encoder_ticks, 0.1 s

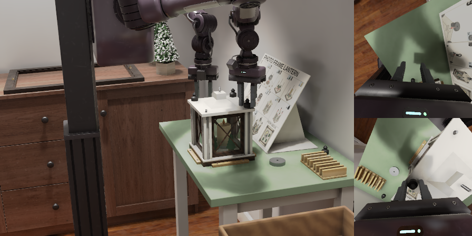R joints 103 31 -115 110 -69 4 125, 426 -113 198, 0 0 -100, -68 73 -1, 31. L joints 99 53 -126 120 -62 -10 -145, 370 227 133, 0 0 -100, 89 -46 0, 38. Torso joints 813. Base. Camera -124 -1646 682, 19 93 -31, 98 -21 -4
3220,2403,734,3305,1265,2089,3466,31,3172,2655,617,3413,1339,1939,404,38,813,0,0,2048

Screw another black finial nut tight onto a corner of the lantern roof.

3253,2390,695,3310,1298,2107,3182,31,3172,2655,617,3413,1339,1939,404,38,813,0,0,2048
